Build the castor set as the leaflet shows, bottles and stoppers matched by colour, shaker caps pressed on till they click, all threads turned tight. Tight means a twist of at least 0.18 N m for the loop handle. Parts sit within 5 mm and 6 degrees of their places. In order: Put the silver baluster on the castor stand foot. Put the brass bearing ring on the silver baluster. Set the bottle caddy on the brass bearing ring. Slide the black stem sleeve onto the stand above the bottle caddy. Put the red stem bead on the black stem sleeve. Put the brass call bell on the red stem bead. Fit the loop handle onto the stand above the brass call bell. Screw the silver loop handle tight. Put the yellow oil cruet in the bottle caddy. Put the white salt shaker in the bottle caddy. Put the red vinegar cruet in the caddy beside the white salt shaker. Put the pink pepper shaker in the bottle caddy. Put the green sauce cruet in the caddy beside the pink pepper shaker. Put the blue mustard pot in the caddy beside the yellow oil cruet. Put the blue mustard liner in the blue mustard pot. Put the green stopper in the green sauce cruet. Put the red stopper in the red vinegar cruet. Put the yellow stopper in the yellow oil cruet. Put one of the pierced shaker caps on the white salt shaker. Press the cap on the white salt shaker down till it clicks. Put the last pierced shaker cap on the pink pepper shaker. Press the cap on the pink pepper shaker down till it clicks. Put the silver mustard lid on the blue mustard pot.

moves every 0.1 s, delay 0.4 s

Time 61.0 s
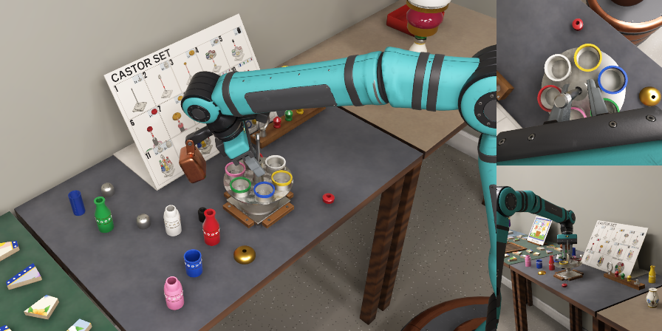C541 R504723501546588506513500401035

R501477499
R501459500
R501446500
R501438500
R501439499
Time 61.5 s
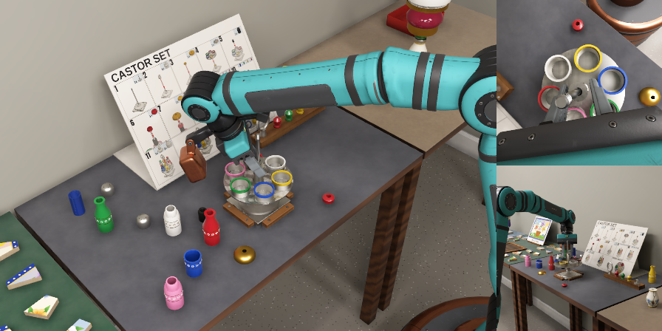C541 R504722501546588506513500401033

R501449499
R500462499500501500500
R493483497500504500500
R485501493500509501500
R474520489500519502500
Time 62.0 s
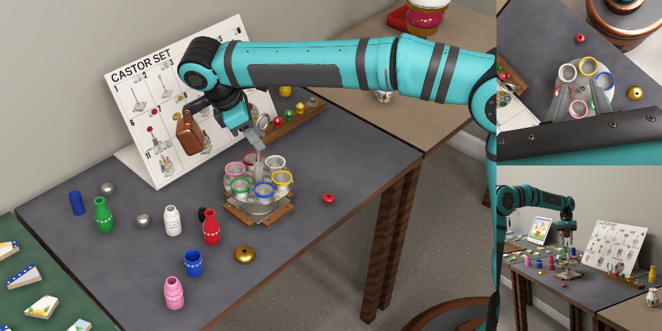C541 R504699501546589506513500401033

R467532485500528504508
R461542483501537505500
R459548482501542506500
R461548483501539505500
R466545485501532505500
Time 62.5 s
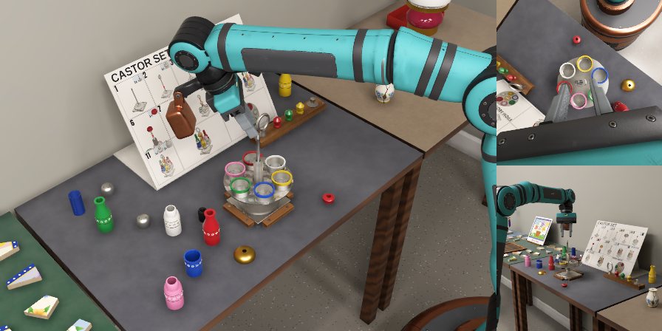C541 R498697499545589500499500400033

R469544486501520503500
R472544487501510502500
R475546489
R480544491
R488535494
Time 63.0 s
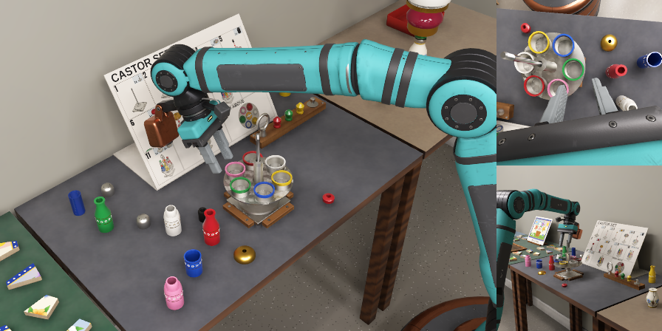C541 R481717492533592480447500415041

R494524496
R499513498
hold
R501500500
hold
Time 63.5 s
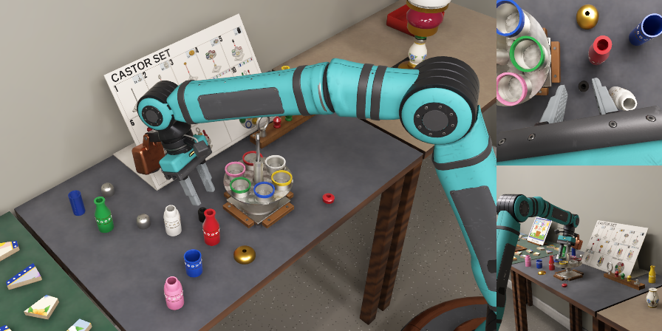C541 R471735488531593479443500418041

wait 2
R501510500
R501520500
R501526500
R501520500
R501511500
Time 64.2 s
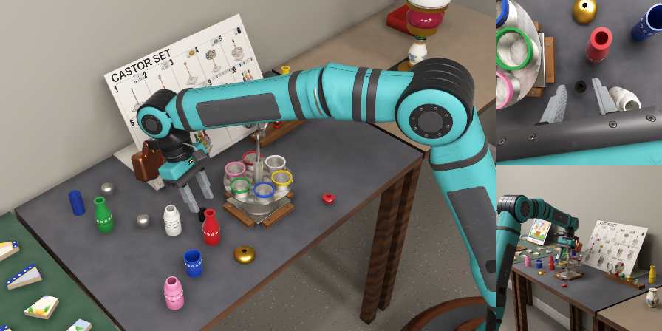C541 R471738488531593479443500418041

R501504500500500501460
hold
hold
hold
R501497499
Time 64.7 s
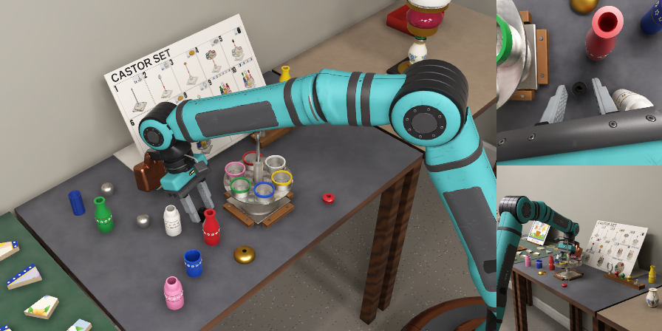C541 R471747488531593479443500418041

R501489499
R501478500
R503462501
R507449502
R515438505
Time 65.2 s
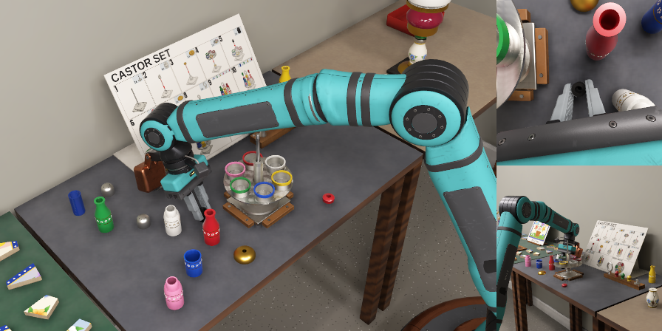C541 R471747488530593478443500418021

R523433508
R531433512
R536434514
R540436515500500499500
R541438515
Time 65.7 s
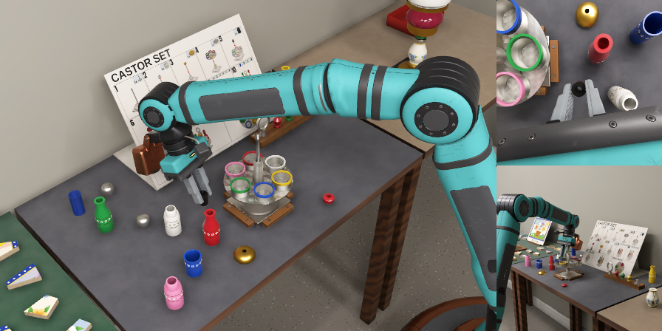C541 R474728489530593479443499418021

R542444516
R541452515
R537465514
R531478511
R522494507
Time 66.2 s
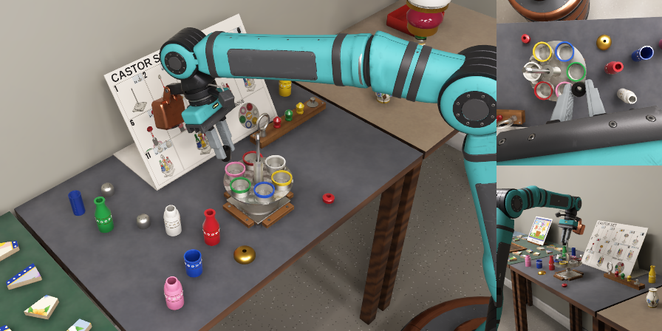C541 R489701496530593478443499418021

R513505504
R506508501
hold
hold
hold
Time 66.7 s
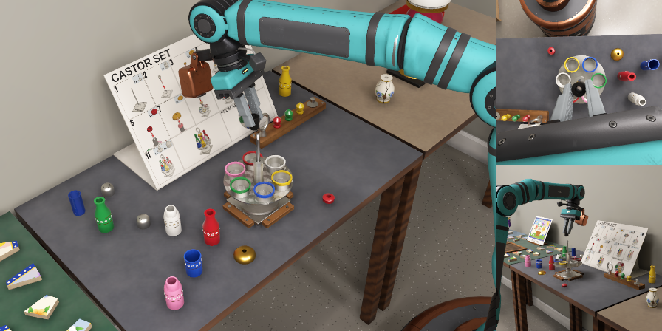C541 R503690501531593478443500418021

R502502500
R501505500
R501507500
R501506500
R502506500
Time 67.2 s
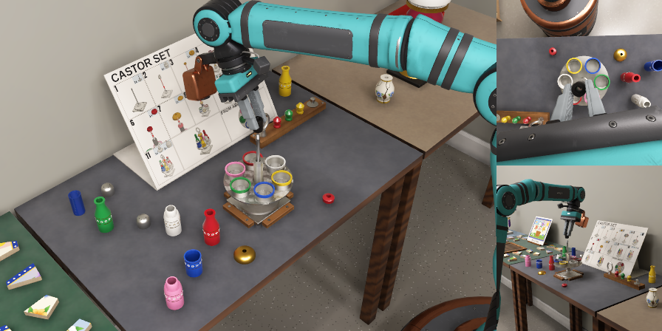C541 R503692501531593479443500418021

R502507500
R501514500
R501522499
R501529499
R501531499
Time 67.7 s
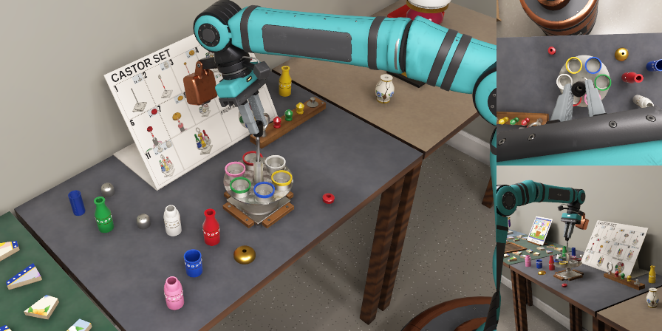C541 R503696501531593478443500418021

R501529500
R501526500
R501520500
R501513500
hold
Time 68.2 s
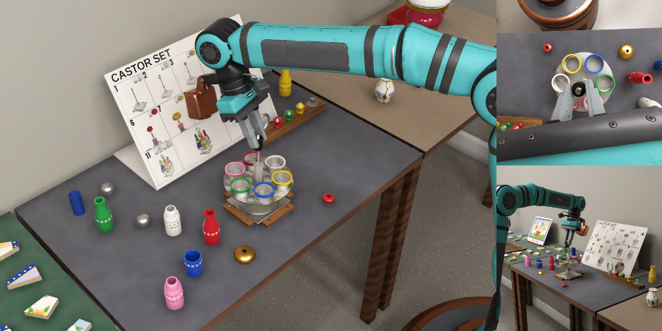C541 R503707501531593478443500418021

hold
hold
R502499499501500500510
R502499499501500500509
hold
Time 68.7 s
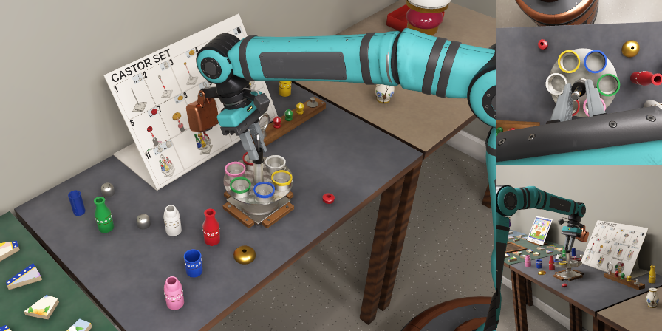C541 R503713501531593478443500418021

hold
R501497500
R501488500
R501477500
R501462499
R502452499
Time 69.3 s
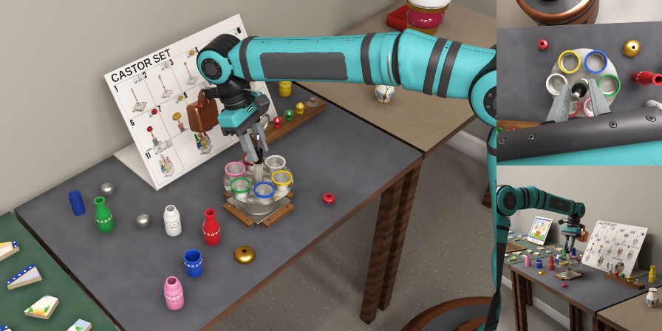C541 R503713501531593479443501418030

R503450499
R506457499
R514475500
R524493500
R537513501
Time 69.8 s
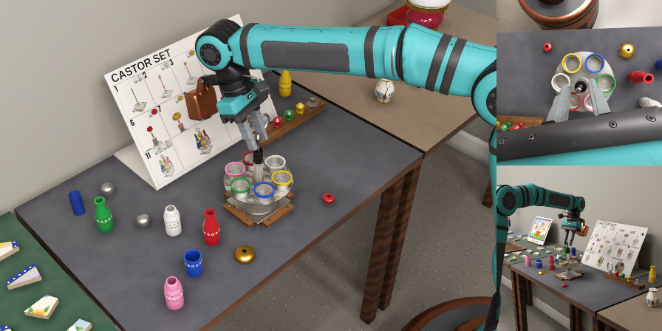C541 R503701501531593479443501418030

R546529501499501500519
R550541501500504500500
R549548501500509500500
R548552501500516500500
R547555501500522501500
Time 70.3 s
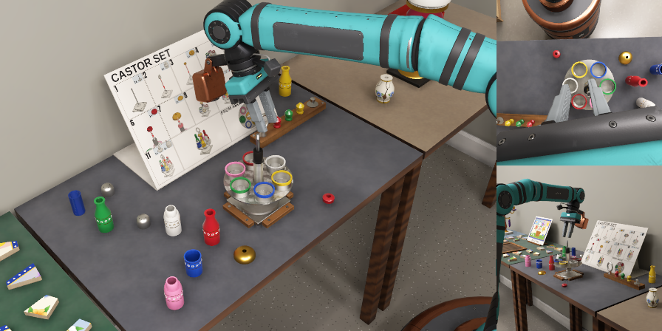C541 R514697501531593479443500418030

R544558501500527501500
R540558500501528500500
R532553500501524500500
R525546500501518500500
R516535500500512500500
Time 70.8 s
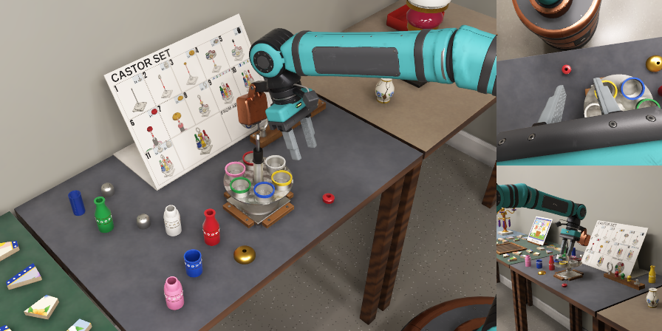C541 R533717502526593473428500431049

R509525500500507500500
R503513500
hold
R501500500
hold
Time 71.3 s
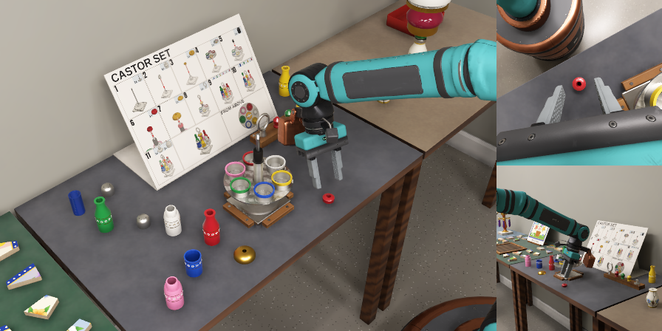C541 R544739502517593466410500456049

hold
R501509500
R500518500
R500523500
R500518499
R501510499
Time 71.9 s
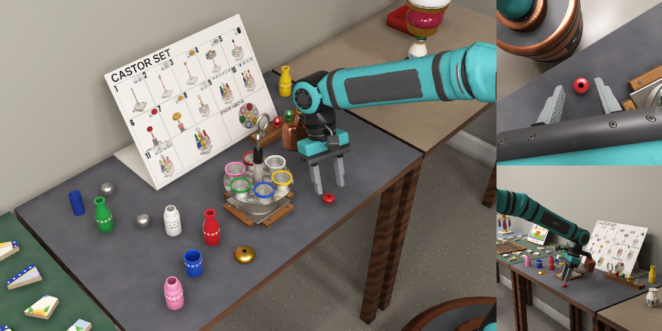C541 R545741502516593466410500457049

R502504499501500500460
R501500500501500500460
R501499500500500500460
hold
hold
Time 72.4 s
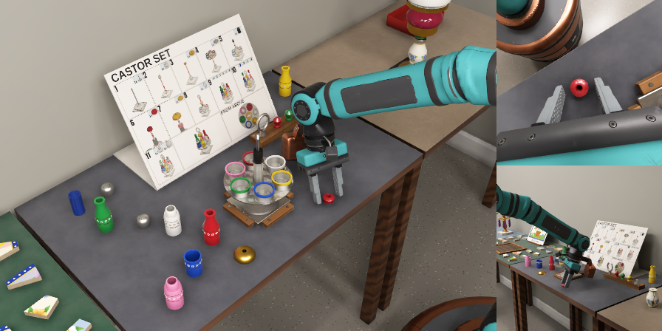C541 R544749502516593466410500457049

hold
R501499499500500501464
hold
R501497499
R501489500
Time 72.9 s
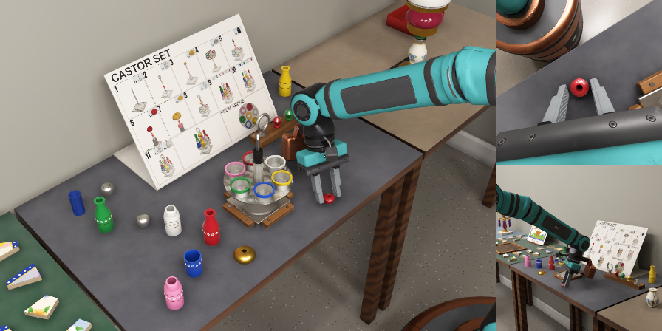C541 R544749502516593466410500457027

R500477500
R496460500
R491445499
R482434499
R475430498
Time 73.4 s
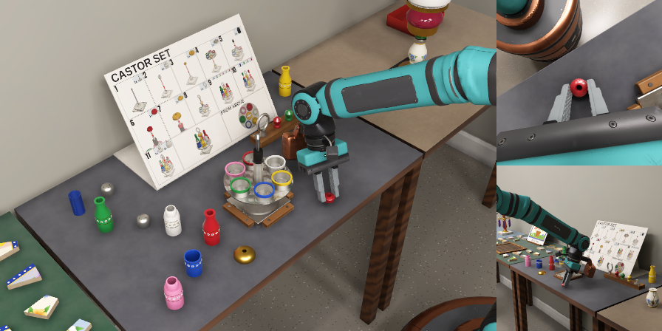C541 R544746502516593466410499457026

R467431498
R461433498
R455436498
R452439498
R449445498
